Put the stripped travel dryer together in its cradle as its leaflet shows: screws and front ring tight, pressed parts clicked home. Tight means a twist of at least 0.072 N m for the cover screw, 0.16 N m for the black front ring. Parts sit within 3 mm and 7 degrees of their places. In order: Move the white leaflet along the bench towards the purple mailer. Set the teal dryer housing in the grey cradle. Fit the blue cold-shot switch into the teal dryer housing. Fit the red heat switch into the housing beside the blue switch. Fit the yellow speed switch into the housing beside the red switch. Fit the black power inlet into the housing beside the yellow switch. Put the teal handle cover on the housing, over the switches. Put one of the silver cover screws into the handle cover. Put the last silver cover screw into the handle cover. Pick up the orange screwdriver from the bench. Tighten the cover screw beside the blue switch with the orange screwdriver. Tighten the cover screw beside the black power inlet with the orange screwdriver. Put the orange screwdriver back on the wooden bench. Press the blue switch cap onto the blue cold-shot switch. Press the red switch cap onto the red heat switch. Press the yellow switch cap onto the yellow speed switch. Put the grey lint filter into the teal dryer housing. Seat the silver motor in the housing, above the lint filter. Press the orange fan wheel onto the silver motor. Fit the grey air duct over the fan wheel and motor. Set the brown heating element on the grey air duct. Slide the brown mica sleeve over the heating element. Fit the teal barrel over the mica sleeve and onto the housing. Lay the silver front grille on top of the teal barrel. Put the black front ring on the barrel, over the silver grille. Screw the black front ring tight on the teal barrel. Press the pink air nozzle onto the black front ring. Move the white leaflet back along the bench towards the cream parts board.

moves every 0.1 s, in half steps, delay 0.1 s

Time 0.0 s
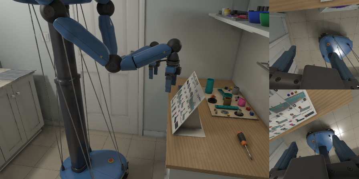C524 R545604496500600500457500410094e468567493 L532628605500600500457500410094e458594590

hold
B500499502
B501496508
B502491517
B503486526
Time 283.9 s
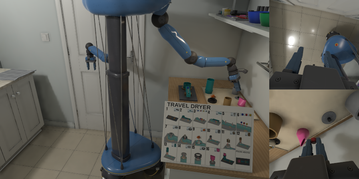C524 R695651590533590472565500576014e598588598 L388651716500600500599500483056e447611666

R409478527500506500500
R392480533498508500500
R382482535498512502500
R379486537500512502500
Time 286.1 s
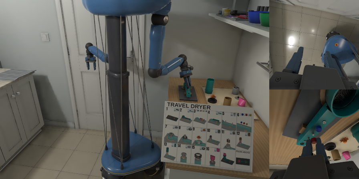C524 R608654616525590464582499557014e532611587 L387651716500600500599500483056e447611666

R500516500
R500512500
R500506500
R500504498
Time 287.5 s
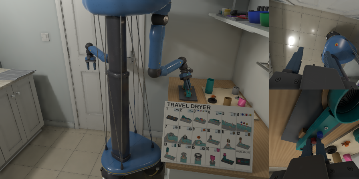C524 R608659616525590464583499556014e532611587 L387651716500600500599500483056e447611666

R500514500
R500518500
R502502500500500500500
R502502500500500502500
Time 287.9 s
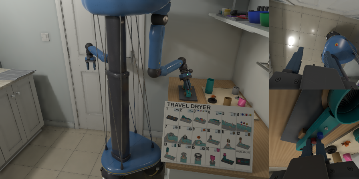C524 R608659616526589464583499556014e532611587 L387651716500600501599500483056e447611666

R502502500
hold
hold
hold
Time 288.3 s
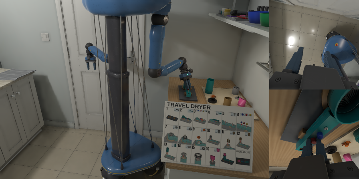C524 R608659616525590463583500556014e532611587 L387651716500600500599500483056e447611666

R500500500502500502500
R500498500
R500492500
R500488500
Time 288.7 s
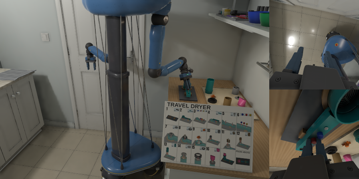C524 R608659616524590464583500556014e532611587 L388651716500600500599500483056e447611666

R500490500
hold
hold
hold
R500506500
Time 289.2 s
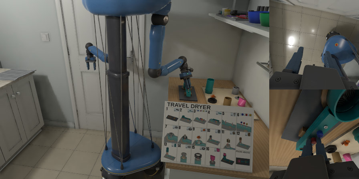C524 R608658616525590464582500557014e532611587 L387651716500600500599500483056e447611666

R500510500
R500508500
R500506500500500500510
R500504500500500500508
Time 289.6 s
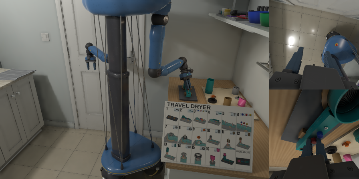C524 R608659616525590464583500556014e532611587 L387651716500600500599500483056e447611666

R500502500
hold
hold
hold
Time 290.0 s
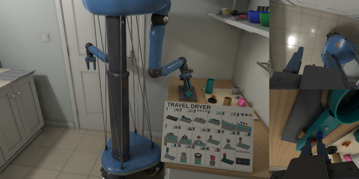C524 R608660616525590464583500556022e532611587 L387651716500600500599500483056e447611666

hold
hold
R500478500
R503458496
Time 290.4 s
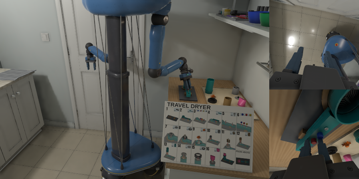C524 R608658616525590464583500556022e532611587 L387651716500600500599500483056e447611666

R511456483500502500500
R519464464502506500509
R536478437504512503500
R551490415504518503500
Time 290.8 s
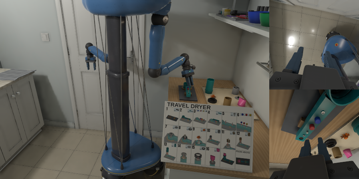C524 R613650608522591465585500552024e532611588 L387651716500600500599500483056e447611666

R559498400506526503500
R562502392509532505500
R563506390512536504500
R562512392512538504500
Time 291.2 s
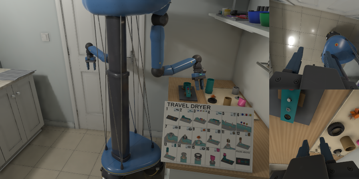C524 R626651585511594468595500532031e542611592 L387651716500600500599500483056e447611666

R562516392512538504500
R564520392510540501500
R564526394510538499500
R564530396512536500500
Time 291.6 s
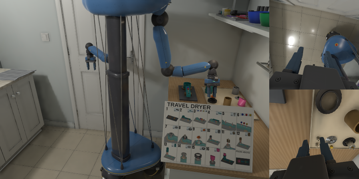C524 R638654564501596474600500506031e556609590 L387651716500600500599500483056e447611666

R562532398510532499500
R559534404508526497500
R550532418505520497500
R540528437502512498500
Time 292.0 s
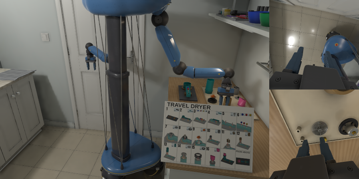C524 R652663540496598482598500482031e579600577 L388651716500600501599500483056e447611666

R526524459502506498500
R515518478500504498500
R507510491
hold
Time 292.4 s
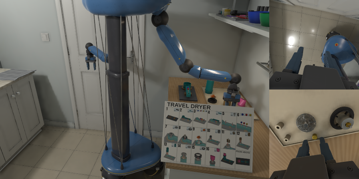C524 R656667534496598483598500479031e585596573 L387651716500600500599500483056e447611666

R500500500500500500500
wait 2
R500510500
R500520498
R502522498
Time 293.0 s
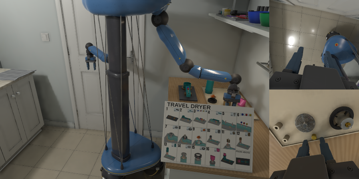C524 R656668534496598483598500479031e586595572 L387651716500600500599500483056e447611666

R500520500
R500514500
R500508500
hold
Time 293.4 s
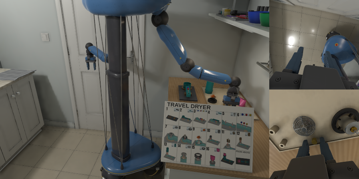C524 R657672534496598483598500479031e587594572 L388651716500600500599500483056e447611666

R500500500
R500500500500500500469
hold
hold
hold
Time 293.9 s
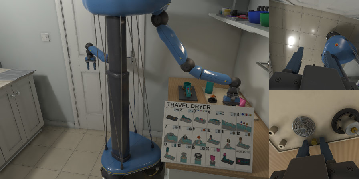C524 R657673534496598483598500479019e587594572 L387651716500600500599500483056e447611666

hold
hold
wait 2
R497478504
R495458509
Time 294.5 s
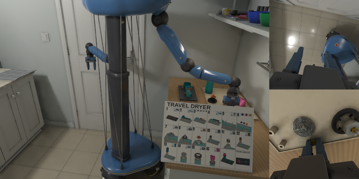C524 R656672534496598483598500479014e586595573 L387651716500600500599500483056e447611666

R479454531500496500500
R461456557500492500500
R446458581500486500500
R435458600500482502500
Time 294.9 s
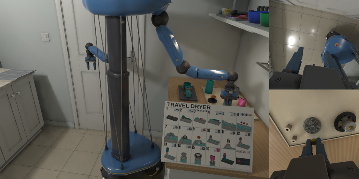C524 R651662543498598483599499483014e574603580 L388651716500600501599500483056e447611666

R430464607502478502500
R427468609502474502500
R427474609502472502500
R427480609502472502500
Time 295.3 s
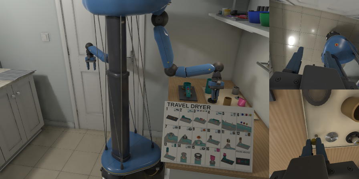C524 R637655563500598482600499498014e559608588 L387651716500600500599500483056e447611666

R427486611502472502500
R427490611502472500500
R427496611502474500500
R430500607502478502500
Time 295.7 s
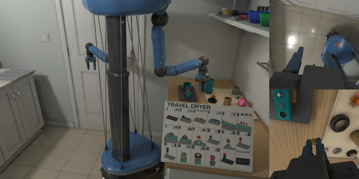C524 R620651590504598483598499522014e538611592 L387651716500600500599500483056e447611666

R440506590502484502500
R451514572502488500500
R469520546
R484520524
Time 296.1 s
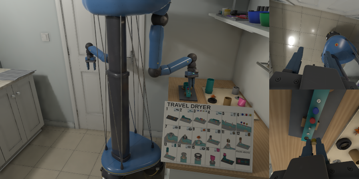C524 R607652608506598483595500533014e531611589 L387651716500600500599500483056e447611666

R495514509
hold
hold
R500498500500498500500
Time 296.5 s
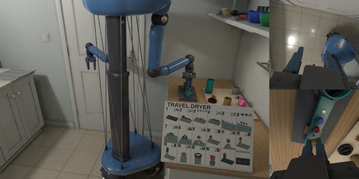C524 R606655610506599484595500532014e531611589 L388651716500600500599500483056e447611666

hold
R500500500
R500502500
R500510500
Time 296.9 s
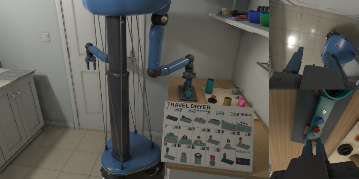C524 R606655610506599484594500533014e530611589 L387651716500600500599500483056e447611666

R500516498
R500516498
R498512500
R500508500
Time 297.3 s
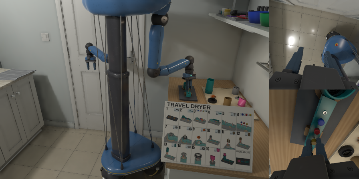C524 R606658610506599484594500533014e530611588 L387651716500600500599500483056e447611666

R500504500
R500504500
R500506500
hold
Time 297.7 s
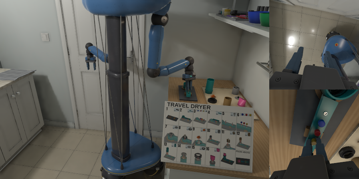C524 R606659610506599484594500533014e530611588 L387651716500600500599500483056e447611666

R500502500
hold
hold
hold
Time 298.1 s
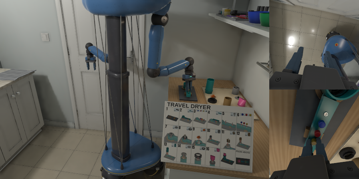C524 R606660610506599484594500533014e530611588 L387651716500600500599500483056e447611666

R500504500
R500508500
R500510500
R500516500
R500518500
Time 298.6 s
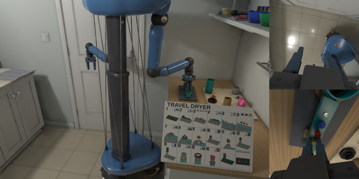C524 R606660610506598484594499533014e530611588 L387651716500600500599500483056e447611666

R502502500500500500500
R500502500500500502500
R502502500
hold
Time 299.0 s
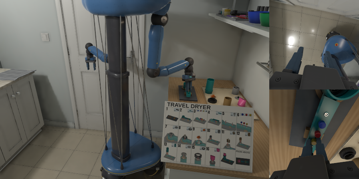C524 R606660610506598484594500533014e530611588 L388651716500600500599500483056e447611666

hold
hold
R500500500
R500498500
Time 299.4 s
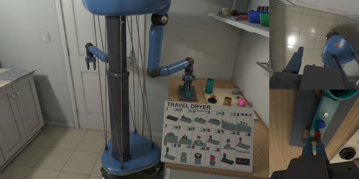C524 R606660610506598484594500533014e530611588 L387651716500600500599500483056e447611666

R500492500
R500488500
R500490500
hold
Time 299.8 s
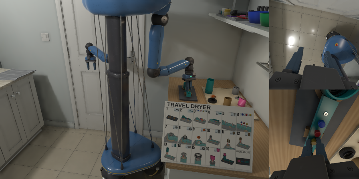C524 R606659610506598484594500533014e530611588 L388651716500600500599500483056e447611666

hold
hold
R500506500
R500510500
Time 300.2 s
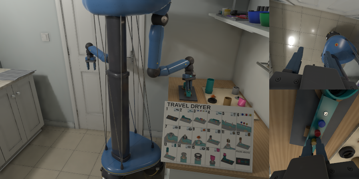C524 R606659610506598484594500533014e530611588 L387651716500600500599500483056e447611666

R498508500
R498506500500500500510
R500502500500500500508
R500502500
hold
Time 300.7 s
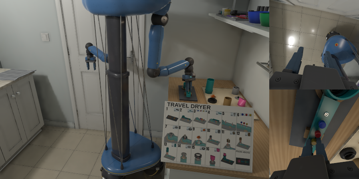C524 R606660610506598484594500533014e530611588 L387651716500600500599500483056e447611666

hold
hold
hold
hold
R500478500
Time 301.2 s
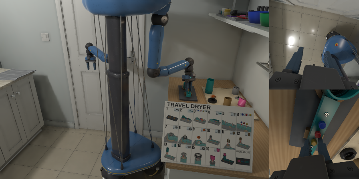C524 R606661610506598484594500533022e530611588 L387651716500600500599500483056e447611666

R504456501502504500500
R520444499508520497500
R538444500515540496506
R555450500521560493500
